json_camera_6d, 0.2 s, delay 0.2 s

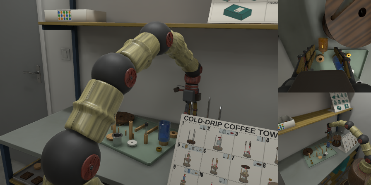R 252 158 1120, -4 98 20, -55 15 -82, 73. Base. Camera 1397, 2 -96 -28
{"arm": {"position": [0.252, 0.158, 1.120], "rotation": [0.836, 0.139, -0.530, -0.547, 0.147, -0.824], "gripper": 0.073}, "base": [0.000, 0.000, 0.000]}

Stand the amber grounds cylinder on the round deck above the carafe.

{"arm": {"position": [0.255, 0.179, 1.126], "rotation": [0.801, 0.186, -0.569, -0.594, 0.134, -0.793], "gripper": 0.073}, "base": [0.000, 0.000, 0.000]}
